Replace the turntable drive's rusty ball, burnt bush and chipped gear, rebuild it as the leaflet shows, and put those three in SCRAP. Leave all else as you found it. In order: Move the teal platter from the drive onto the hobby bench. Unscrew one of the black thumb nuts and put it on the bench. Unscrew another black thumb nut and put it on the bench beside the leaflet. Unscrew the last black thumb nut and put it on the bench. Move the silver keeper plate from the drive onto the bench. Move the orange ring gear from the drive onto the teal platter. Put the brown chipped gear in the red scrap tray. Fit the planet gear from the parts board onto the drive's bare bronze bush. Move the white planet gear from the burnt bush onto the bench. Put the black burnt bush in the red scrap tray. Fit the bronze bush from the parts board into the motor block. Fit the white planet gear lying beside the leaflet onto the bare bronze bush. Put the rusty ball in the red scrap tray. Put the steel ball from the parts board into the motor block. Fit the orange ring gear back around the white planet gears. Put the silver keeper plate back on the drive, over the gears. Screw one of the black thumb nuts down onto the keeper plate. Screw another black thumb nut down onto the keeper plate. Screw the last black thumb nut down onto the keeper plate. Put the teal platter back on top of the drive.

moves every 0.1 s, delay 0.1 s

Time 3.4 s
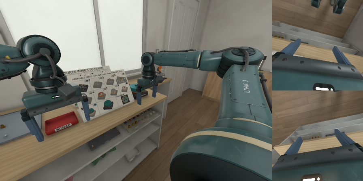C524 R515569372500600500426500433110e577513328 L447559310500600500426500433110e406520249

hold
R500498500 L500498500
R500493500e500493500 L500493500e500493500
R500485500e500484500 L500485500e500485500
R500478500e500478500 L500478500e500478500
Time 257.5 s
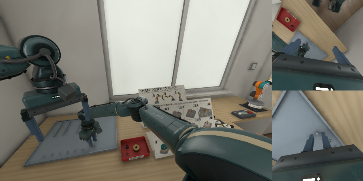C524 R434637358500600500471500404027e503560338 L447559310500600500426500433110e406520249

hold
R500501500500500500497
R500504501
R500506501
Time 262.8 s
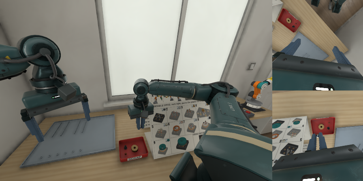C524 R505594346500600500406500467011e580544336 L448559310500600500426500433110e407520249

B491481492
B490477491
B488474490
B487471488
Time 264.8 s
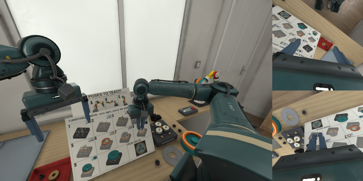C524 R505594346500600500406500467011e579544336 L447559310500600500426500433110e406520249

B486471488
B488474489
B489477490
B491481492
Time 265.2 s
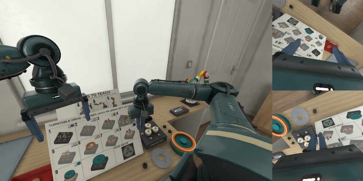C524 R505594346500600500406500467011e579544336 L447559310500600500426500433110e406520249

B493484494
B495488495
B496491496
B497495498
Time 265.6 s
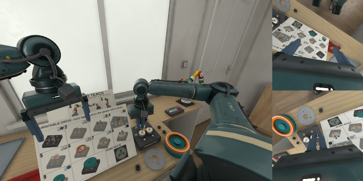C524 R505594346500600500406500467011e579544336 L447559310500600500426500433110e406520249

hold
hold
hold
hold
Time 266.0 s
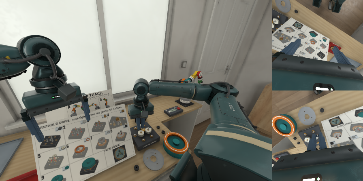C524 R505594346500600500406500467011e580544336 L447559310500600500426500433110e407520249

hold
R502505512500503500500
R505511526500507500500
R508519542500511500500
R509523552500513500500
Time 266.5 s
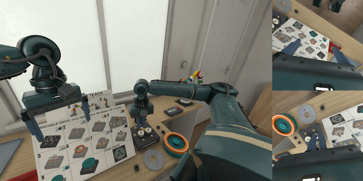C524 R506596351500600500404500471011e580544336 L447559310500600500426500433110e406520249

R510525558500514500500
R510526559501515500500
R510528557501515500500
R510530552501513500500
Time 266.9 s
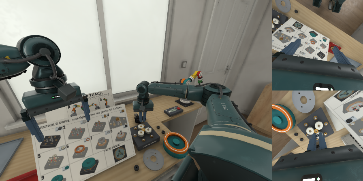C524 R511608377500600499400500493011e574547339 L447559310500600500426500433110e406520249

R507529539501510500500e482505509
R504525524501506500500e487503506
R501514511
hold
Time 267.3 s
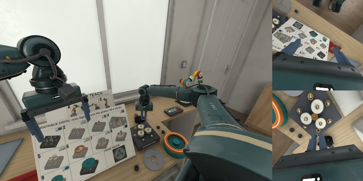C524 R513619391500600499400500506011e568548342 L447559310500600500426500433110e406520249

hold
hold
R499515501
R498529501
